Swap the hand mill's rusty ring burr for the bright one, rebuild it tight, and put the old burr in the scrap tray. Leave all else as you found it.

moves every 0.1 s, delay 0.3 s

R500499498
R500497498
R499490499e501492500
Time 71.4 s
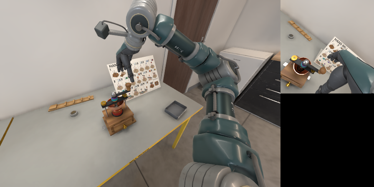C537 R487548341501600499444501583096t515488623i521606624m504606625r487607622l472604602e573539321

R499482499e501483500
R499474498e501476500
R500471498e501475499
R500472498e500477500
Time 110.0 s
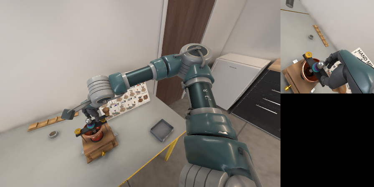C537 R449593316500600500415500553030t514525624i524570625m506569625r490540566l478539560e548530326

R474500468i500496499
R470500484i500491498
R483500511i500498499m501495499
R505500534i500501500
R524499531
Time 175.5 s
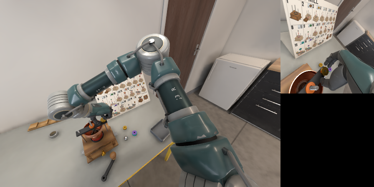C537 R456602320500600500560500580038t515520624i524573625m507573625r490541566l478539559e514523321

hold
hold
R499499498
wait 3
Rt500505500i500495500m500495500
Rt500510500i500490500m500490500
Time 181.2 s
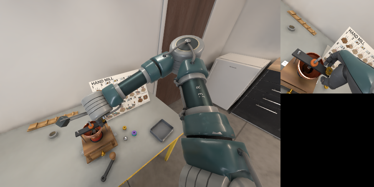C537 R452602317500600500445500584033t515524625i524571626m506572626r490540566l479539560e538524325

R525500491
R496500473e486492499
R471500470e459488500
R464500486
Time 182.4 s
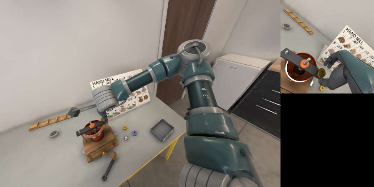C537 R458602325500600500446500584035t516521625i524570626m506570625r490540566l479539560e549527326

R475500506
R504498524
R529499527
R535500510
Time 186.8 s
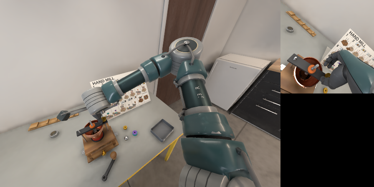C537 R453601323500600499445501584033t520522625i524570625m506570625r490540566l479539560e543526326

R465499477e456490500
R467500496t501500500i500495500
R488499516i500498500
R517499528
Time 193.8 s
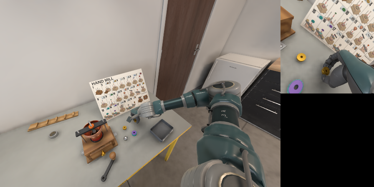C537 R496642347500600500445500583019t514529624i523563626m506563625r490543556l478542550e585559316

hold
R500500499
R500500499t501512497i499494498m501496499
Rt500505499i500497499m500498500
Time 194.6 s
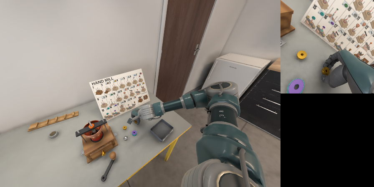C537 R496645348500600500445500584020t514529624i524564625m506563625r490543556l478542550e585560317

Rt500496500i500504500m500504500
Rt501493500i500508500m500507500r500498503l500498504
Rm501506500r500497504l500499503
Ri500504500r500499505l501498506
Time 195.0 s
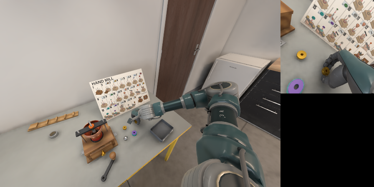C537 R496645348500600500445500584025t514526625i524566626m505566625r490543556l478542550e585560317

Rm501502500r500499503l501499503
Rl500500502
Rr500500502l500500502
Rr500500502
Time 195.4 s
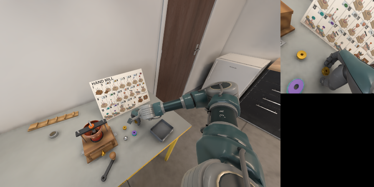C537 R496645348500600500445500584037t515520625i524573626m506572625r490541560l478540554e585560317

R499498499r500500502
R498489498r500500502l500500502
R496476496r500500502
R488466490r500500502l501500501
R477462483
R468461479
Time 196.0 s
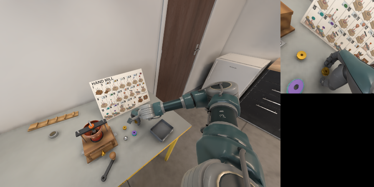C537 R496643347500600500445500584038t515520625i524573626m506573625r490540564l478539558e585560317

R465461477e474483515
R466461477e472479514
R467461476
R467461477
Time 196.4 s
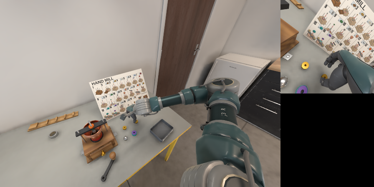C537 R490631343500600500445500584038t515520625i524573626m506573625r490540566l479539559e581556319

R466460476
R466461477
R466461477
R466461476
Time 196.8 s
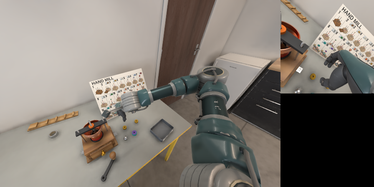C537 R475613334500600500445500584038t515520625i524573626m506573625r490540566l479539559e569547325

R465462475e462472501
R463472474e457475499
R460486472e452482499
R465505476
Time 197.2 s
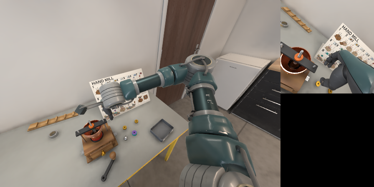C537 R461597325501600500445500584038t515520625i524573626m506573625r490540566l479539559e554537328

R475519483
R488528491
R496528495500500501500
R500525498
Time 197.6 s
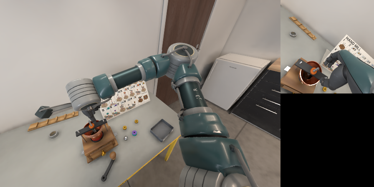C537 R447591315501600500445500584038t515520625i524573626m506573625r490540566l479539559e536529327

R500521499
R499514499
hold
hold
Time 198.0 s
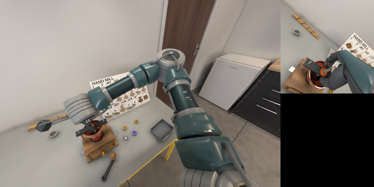C537 R444601313501600500445500584038t515520625i524573626m506573625r490540566l479539559e530535329

hold
hold
Rt500502500i500498500m500499500
Rt500507500i500493500m500493500
Rt500512500i500489500m500489500
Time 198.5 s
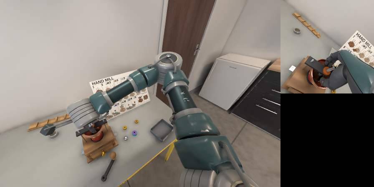C537 R443606313500600500445500584038t515520625i524573626m506573625r490540566l479539559e529537329

Rt500505499i500497499m500498499
Rt501509498i500496499m500497499r500500498l500500498
Rt501513496i499494498m499495498r500500497
Rl500500497
Rt501512497i499492498m500494498r500500497
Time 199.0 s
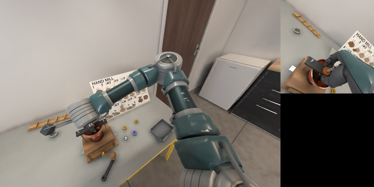C537 R443606313500600500445500584024t515527625i524566626m507566626r490540566l479539559e529537329

Rt501512497m500494498r500500497l501501498
R500490498l501501498
R500476498r500500497l500501498
R501463499
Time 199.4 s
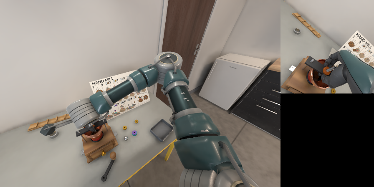C537 R443606313500600500445500584022t515529624i524566625m506566625r490540563l479540557e529537329

R503458501r500501497l500500498
R514461508e524483494
R527469517l500501498e541490496
R540479525r499501498e554501497
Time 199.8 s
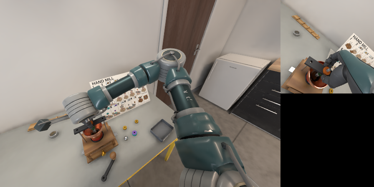C537 R444598313500600500445500584021t515529624i524565625m506566625r490540559l479541554e531533328

R545489529e558511496
R546497530e559516494
R546502530m500494498r500502499l500500499
R543512528
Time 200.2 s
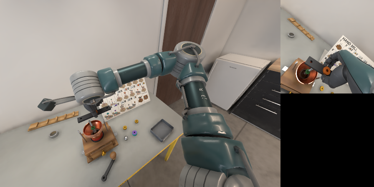C537 R453585319500600500445500584021t515529624i524565625m506566625r490541557l478541552e545529327

R539524525
R530537519
R521547513
R514553507
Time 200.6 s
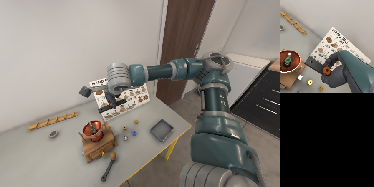C537 R471586331500600500445500584021t515529624i524565625m506566625r490543556l478542551e568537323

R510555505e509520498
R509555504e505517499
R509554505
R509552504
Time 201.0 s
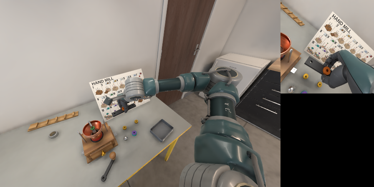C537 R481604338500600500445500584021t515529624i524565625m507566625r490543555l478542551e578548320

R508548504
R505538503
R503528501
R501520500
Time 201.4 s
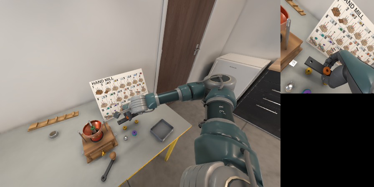C537 R485626340500600500445500584021t515529624i524565625m507566625r490543555l478542551e579555320

R501516499
R500510499
hold
hold
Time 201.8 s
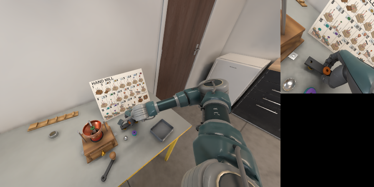C537 R487639341500600500445500584021t515529624i524565625m507566625r490543555l478542551e578560321

Rt501511497i499494499
Rt500505499i500497499m500497499
R500499499t500499500i500501500m500501500
Rt500499500
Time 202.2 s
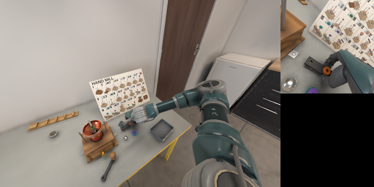C537 R487642341500600500445500584021t515529624i524565625m507565625r490543555l478542551e577561322

Rt500499500i500502500m500502500
Rt500498500i500502500m500502500
Rt500496500i500504500m500504500
Rt500490500i500509500m500509500r500498504l501498504
Rt500486500i500514500m500514500l500499503
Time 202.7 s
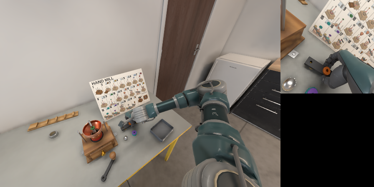C537 R487641341500600500445500584025t515527624i524567625m507567625r490543555l478542551e578561322

Rt500483500i500517500m500517500r500498507l501498506
Rt500482500i500518500m500518500
Rt500482500i500518500m500518500r500500502l500500503
Rt500482499i500514500m500518500r500500502l500500502
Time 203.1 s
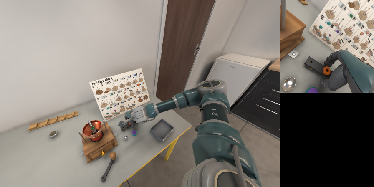C537 R487641341500600500445500584049t515515624i524579625m507579625r490541559l478540554e578561322

Rt500487498i500510499m500513500r500499503
Ri500507499
Rr500500502l501500501
Rr500500501
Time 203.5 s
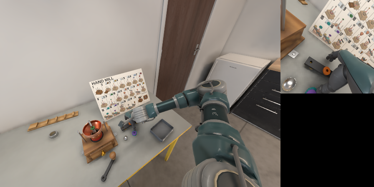C537 R487641341500600500445500584094t515492624i524601626m507602625r490541563l478539558e578561322

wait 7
R500498499
R499488498
R497475497
R487465491e496486502
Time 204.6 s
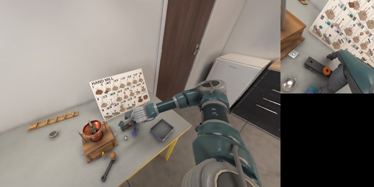C537 R487641341500600500445500584096t515488623i524604625m507606625r490540566l479539559e578561322

R476463483e481482509
R466462477
R463463475
R463463474
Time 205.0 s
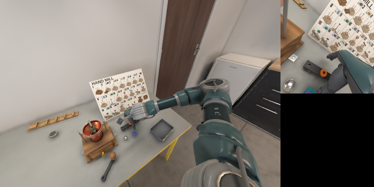C537 R486635341500600500445500584096t515488623i524604625m507606625r490540566l479539559e578558321

R463463474
R463463474
R462463474e456474505
R463463474
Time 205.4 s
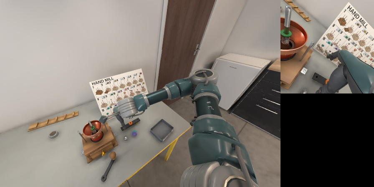C537 R471619331500600500445500584096t515488623i524604625m507606625r490540566l479539559e564550327

R463463475
R467469476
R471476480
R479494485
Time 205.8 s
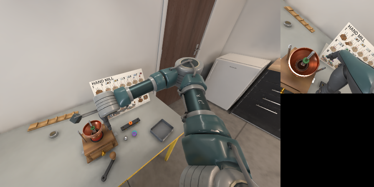C537 R456604321500600500445500584096t515488623i524604625m507606625r490540566l479539559e547540330

R488514491
R495528495
R498530498
R499526498
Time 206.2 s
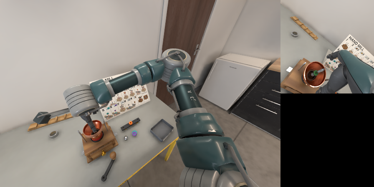C537 R445594314500600500445500584096t515488623i524604625m507606625r490540566l479539559e533534329

R500523498
R500515498
hold
R500500499
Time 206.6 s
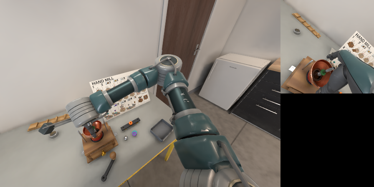C537 R443606313500600500445500584096t515488623i524604625m507606625r490540566l479539559e529540330

hold
hold
hold
hold
hold
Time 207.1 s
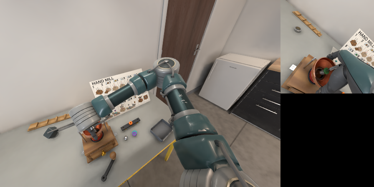C537 R443609313500600500445500584096t515488623i524604625m507606625r490540566l479539559e529542331

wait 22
Rt500511502i500495501m500495500
Ri500490501m500489500
Rt500507502i500499500m500499500
Rt500509502i499500500m500500501r500500498l500500499
Rt501510502i499500501r500500497l500500498
Rt501511501i499493502m499496500l500500497
Ri500490502m499495500r500500497
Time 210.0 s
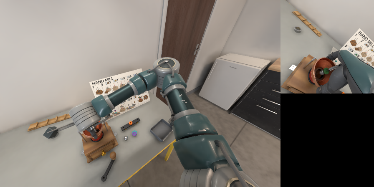C537 R443609313500600500445500584090t515495624i524599626m507599625r490540566l479539559e529542331

Rt500512501i500489502m500495500r500500497l500500498
R500495498t500515501l500501498
R500482498t501517501r500501498
R500468499t501519501r500501498l500501498
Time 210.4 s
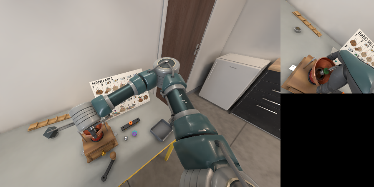C537 R443609313500600500445500584089t515497625i524602626m506600626r490540563l479539556e529542331

R500458499e507476494
R500454498t502521502i498491502m500496500r500501498l500501498
R499453498t502522501i498490502
R499455500t502524501i498489502m500495500r500501498
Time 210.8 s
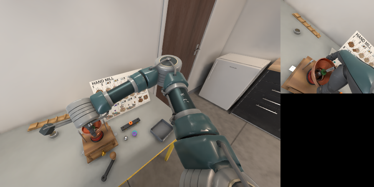C537 R444603313500600500445500584088t514496624i524600626m506598626r490541560l478540554e530539330

R497458503
R492466510
R484476522t503524501m500494500r499501498l500500499
R478493530
